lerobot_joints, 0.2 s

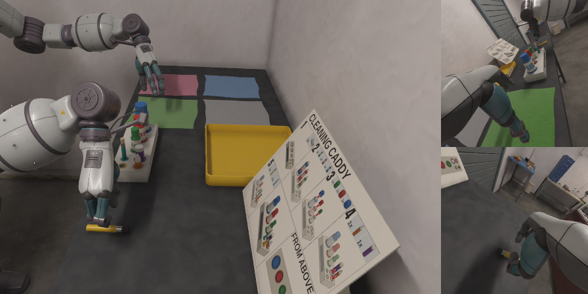R joints 37 5 -6 97 -32 -115 83, 679 -309 58, 5 2 -100, -4 -100 -2, 15, tips 25 33 134, 26 83 135, 9 54 93. L joints 34 43 -12 92 86 -68 -54, 684 320 96, 14 -22 -97, -48 84 -26, 119, tips 21 14 152, 30 -130 154, 6 -130 154. Torso joints 528. Base. Camera 881 -876 611, 6 84 -54, 100 -3 6
{"right_j1.pos": 37.4, "right_j2.pos": 4.8, "right_j3.pos": -6.4, "right_j4.pos": 96.5, "right_j5.pos": -32.4, "right_j6.pos": -115.3, "right_j7.pos": 82.6, "right_grip.pos": 12, "right_thumb_x.pos": 24.6, "right_thumb_y.pos": 33.4, "right_thumb_z.pos": 133.6, "right_index_x.pos": 25.8, "right_index_y.pos": 82.6, "right_index_z.pos": 134.8, "right_middle_x.pos": 8.6, "right_middle_y.pos": 54.1, "right_middle_z.pos": 92.5, "left_j1.pos": 34.3, "left_j2.pos": 43.1, "left_j3.pos": -12.2, "left_j4.pos": 92.4, "left_j5.pos": 85.9, "left_j6.pos": -67.6, "left_j7.pos": -53.7, "left_grip.pos": 100, "left_thumb_x.pos": 21.5, "left_thumb_y.pos": 13.5, "left_thumb_z.pos": 151.9, "left_index_x.pos": 29.9, "left_index_y.pos": -129.6, "left_index_z.pos": 153.6, "left_middle_x.pos": 5.8, "left_middle_y.pos": -130.2, "left_middle_z.pos": 154.5, "t1.pos": 527.8, "forward.pos": 0.0, "left.pos": 0.0, "turn_left.pos": 0.0}

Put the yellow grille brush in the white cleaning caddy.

{"right_j1.pos": 37.8, "right_j2.pos": 3.9, "right_j3.pos": -5.8, "right_j4.pos": 94.4, "right_j5.pos": -34.6, "right_j6.pos": -115.1, "right_j7.pos": 81.4, "right_grip.pos": 12, "right_thumb_x.pos": 24.6, "right_thumb_y.pos": 33.5, "right_thumb_z.pos": 133.6, "right_index_x.pos": 25.8, "right_index_y.pos": 82.6, "right_index_z.pos": 134.7, "right_middle_x.pos": 8.6, "right_middle_y.pos": 54.1, "right_middle_z.pos": 92.1, "left_j1.pos": 34.2, "left_j2.pos": 43.1, "left_j3.pos": -12.2, "left_j4.pos": 92.3, "left_j5.pos": 85.9, "left_j6.pos": -67.6, "left_j7.pos": -53.9, "left_grip.pos": 100, "left_thumb_x.pos": 21.5, "left_thumb_y.pos": 13.5, "left_thumb_z.pos": 151.9, "left_index_x.pos": 29.9, "left_index_y.pos": -129.6, "left_index_z.pos": 153.6, "left_middle_x.pos": 5.8, "left_middle_y.pos": -130.2, "left_middle_z.pos": 154.5, "t1.pos": 528.7, "forward.pos": 0.1, "left.pos": 0.0, "turn_left.pos": 0.0}
